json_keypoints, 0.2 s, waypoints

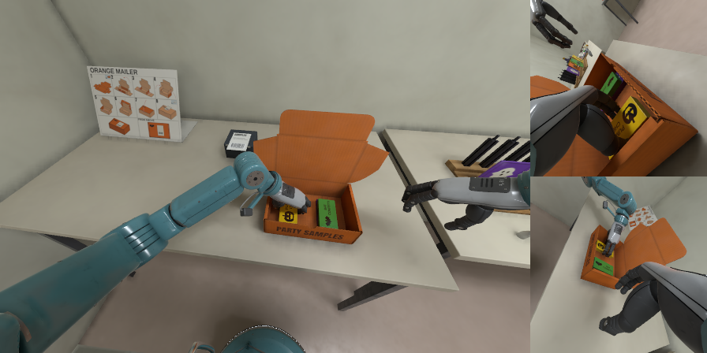R 409 -328 167, 12 -8 -99, 55 84 0, 61, tips 15 8 124, 21 84 125, 4 85 126. L 492 -43 25, 26 -2 -97, 6 100 0, 50, tips 14 -13 124, 21 -77 125, 4 -78 125. Base. Head 5 47. Camera 181 7 502, 68 6 -73, 9 -100 0
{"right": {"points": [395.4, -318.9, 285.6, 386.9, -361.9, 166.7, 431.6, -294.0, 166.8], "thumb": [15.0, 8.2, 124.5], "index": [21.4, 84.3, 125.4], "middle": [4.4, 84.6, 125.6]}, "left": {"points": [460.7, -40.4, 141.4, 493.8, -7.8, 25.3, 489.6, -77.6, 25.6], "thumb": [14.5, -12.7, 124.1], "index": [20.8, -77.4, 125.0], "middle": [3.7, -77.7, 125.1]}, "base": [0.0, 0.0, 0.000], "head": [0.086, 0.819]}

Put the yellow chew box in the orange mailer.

{"right": {"points": [395.4, -318.9, 285.6, 386.7, -362.1, 166.8, 431.7, -293.8, 166.8], "thumb": [15.0, 8.3, 124.5], "index": [21.3, 84.2, 125.3], "middle": [4.5, 84.7, 125.6]}, "left": {"points": [460.7, -40.6, 134.8, 494.0, -8.2, 18.8, 489.8, -77.8, 19.1], "thumb": [14.6, -11.6, 124.2], "index": [20.8, -78.6, 125.1], "middle": [3.7, -78.7, 125.3]}}
